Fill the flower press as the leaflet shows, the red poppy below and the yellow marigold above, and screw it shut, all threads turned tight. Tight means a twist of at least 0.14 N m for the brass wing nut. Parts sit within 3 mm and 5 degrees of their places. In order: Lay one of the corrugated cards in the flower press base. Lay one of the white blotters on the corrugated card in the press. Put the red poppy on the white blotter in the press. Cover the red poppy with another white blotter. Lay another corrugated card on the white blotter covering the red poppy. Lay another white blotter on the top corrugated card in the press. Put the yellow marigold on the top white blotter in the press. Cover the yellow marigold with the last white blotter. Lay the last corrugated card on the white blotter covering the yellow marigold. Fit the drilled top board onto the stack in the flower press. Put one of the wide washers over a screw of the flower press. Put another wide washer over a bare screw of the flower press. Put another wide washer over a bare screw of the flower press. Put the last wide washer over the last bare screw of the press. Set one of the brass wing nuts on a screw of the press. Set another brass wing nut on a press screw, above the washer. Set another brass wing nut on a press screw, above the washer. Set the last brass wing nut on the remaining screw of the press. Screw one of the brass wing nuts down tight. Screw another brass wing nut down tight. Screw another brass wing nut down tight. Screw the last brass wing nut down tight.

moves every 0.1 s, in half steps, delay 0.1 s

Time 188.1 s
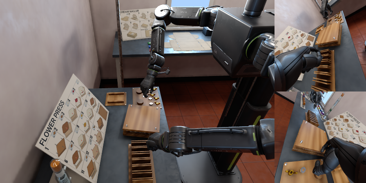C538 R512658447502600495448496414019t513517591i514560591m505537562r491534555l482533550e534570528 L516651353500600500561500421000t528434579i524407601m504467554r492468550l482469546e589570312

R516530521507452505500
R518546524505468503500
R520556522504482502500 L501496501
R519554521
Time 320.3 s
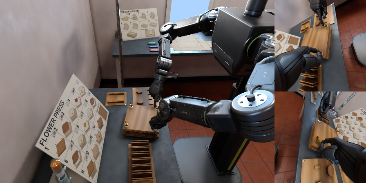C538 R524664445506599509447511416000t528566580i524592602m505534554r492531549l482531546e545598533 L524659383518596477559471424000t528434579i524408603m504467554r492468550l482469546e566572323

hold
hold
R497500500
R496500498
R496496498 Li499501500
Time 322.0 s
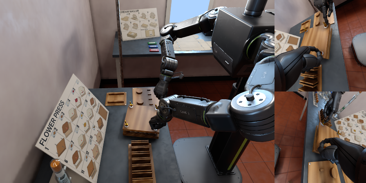C538 R531663442506599509447511416000t528566580i524592602m505534554r492531549l482531546e545600531 L524659383518596477559471425000t528434579i524408601m504467554r492468550l482469546e566572323

Li499504503
hold
hold
Li500502501
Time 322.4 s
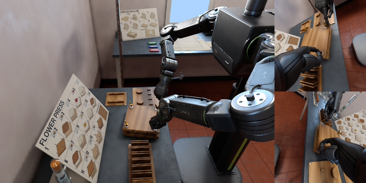C538 R531664442506599509447511416000t528566580i524592602m505534554r492531549l482531546e546601531 L524659383518596477559471425000t528434579i524408602m504467554r492468550l482469546e566572323

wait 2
R496498496
R494496490
R491496487
R490496485e488494487
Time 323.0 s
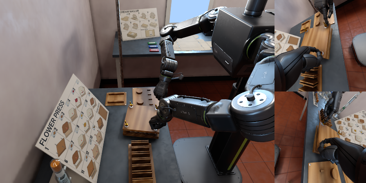C538 R531663442506599509447511416000t528566580i524592602m505534554r492531549l482531546e545601531 L524659383518596477559471425000t528434579i524408602m504467554r492468550l482469546e566572323

R488498487 Li500502501
R487500488
R484502490
R482502492 Li500501500
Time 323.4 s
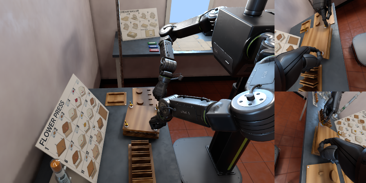C538 R529663440506599509447511416000t528566580i524589603m505534554r492531549l482531546e544600529 L524659383518596477559471425000t528434579i524408602m504467554r492468550l482469546e566572323

R480504496i499504498
R480504499i499505498
R481504503i498506498
R483502507i498506498
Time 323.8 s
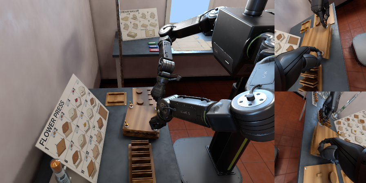C538 R527663439506599509448511416000t528566580i525591602m505534554r492531549l482531546e543600528 L524659383518596477559471425000t528434579i524407602m504467554r492468550l482469546e566572323

R484502512
R485500513
R489500515
R490500516i498500500
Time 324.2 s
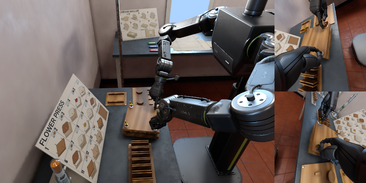C538 R524663441506599509447511416000t528566580i525596601m505534554r492531549l482531546e543599528 L524659383518596477559471425000t528434579i524407602m504467554r492468550l482469546e566572323

R495500515i498499500 Li499502501
R496500514i497498501
hold
Li499502502
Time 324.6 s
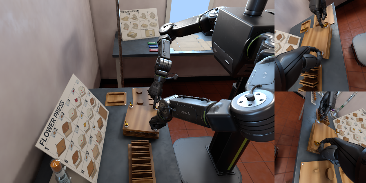C538 R523663443506599509447511416000t528566580i524596600m505534554r492531549l482531546e544598530 L524659383518596477559471425000t528434579i524407602m504467554r492468550l482469546e566572323

R500502503i499496501
Ri499495502
Ri499495502
hold
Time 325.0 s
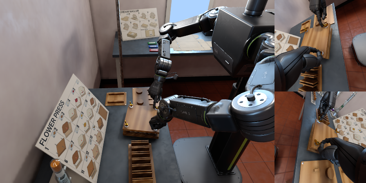C538 R524663443506599509447511416000t528566580i523595601m505534554r492531549l482531546e544598531 L524659383518596477559471424000t528434579i524408603m504467554r492468550l482469546e566572323

Ri500495502 Li500503501
Li500501500
Ri500495502 Li500502500
Li500501500
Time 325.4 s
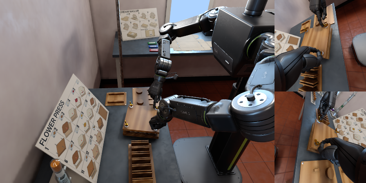C538 R523663443506599509447511416000t528566580i523593602m505534554r492531549l482531546e544598531 L524659383518596477559471424000t528434579i524408603m504467554r492468550l482469546e566572323

Ri500496501 Li500501500
Li499501500
Ri501496501
R500502506
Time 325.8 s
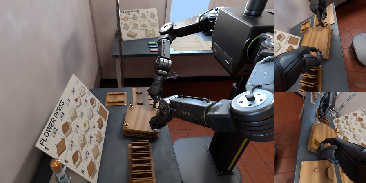C538 R523663443506599509447511416000t528566580i523592602m505534554r492531549l482531546e544598531 L524659383518596477559471424000t528434579i524408602m504467554r492468550l482469546e566572323

R501502510
R503502513
R506502513
hold
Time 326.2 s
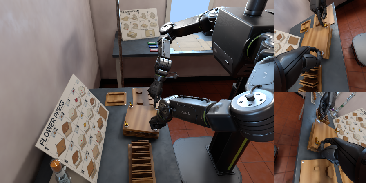C538 R524664444506599509447511416000t528566580i525592602m505534554r492531549l482531546e544598532 L524659383518596477559471424000t528434579i524408602m504467554r492468550l482469546e566572323

hold
hold
Li499502501
Ri499497502
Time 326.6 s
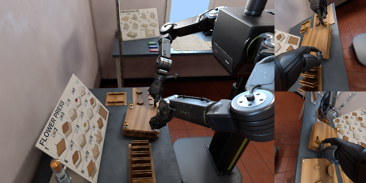C538 R524664445506599509447511416000t528566580i525592602m505534554r492531549l482531546e545598533 L524659383518596477559471424000t528434579i524408602m504467554r492468550l482469546e566572323

hold
hold
Ri500498501
hold
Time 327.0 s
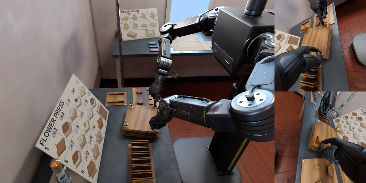C538 R524664445506599509447511416000t528566580i524592603m505534554r492531549l482531546e545598533 L524659383518596477559471424000t528434579i524408602m504467554r492468550l482469546e566572323

R497502500
R496500498
R496490498
R499478499
R507468496i500498500
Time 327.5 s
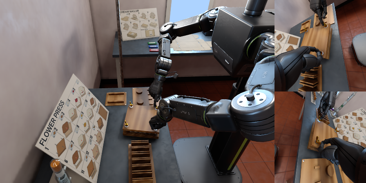C538 R524663445506599509447511416000t528566580i524591603m505534554r492531549l482531546e545597532 L524659383518596477559471424000t528434579i524408602m504467554r492468550l482469546e566572323

R517466493
R529476488i500501499
R538492485
R535510485i500502499 Li500502501
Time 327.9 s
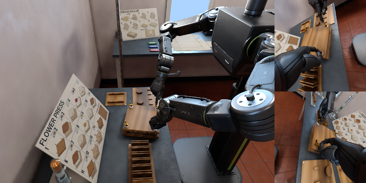C538 R527658444506599509447511416000t528566580i524590603m505534554r492531549l482531546e545596533 L524659383518596477559471424000t528434579i524408602m504467554r492468550l482469546e566572323

R525524489e501516492
R515530492
R507530496
hold
